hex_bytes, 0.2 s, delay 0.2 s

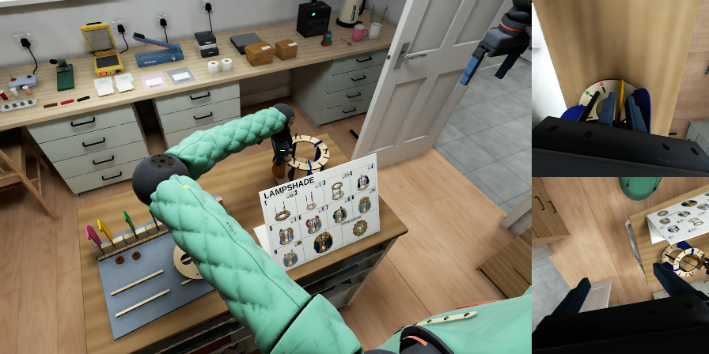R 602 434 745, 0 100 0, -95 0 -31, 110. L 73 851 813, 0 100 -1, -16 1 99, 18. Base. Camera 970, 2 76 65, 100 -3 0

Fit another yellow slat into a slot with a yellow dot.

7FB80180280080080000080F7F960D7F77FA7F1D5D800800800
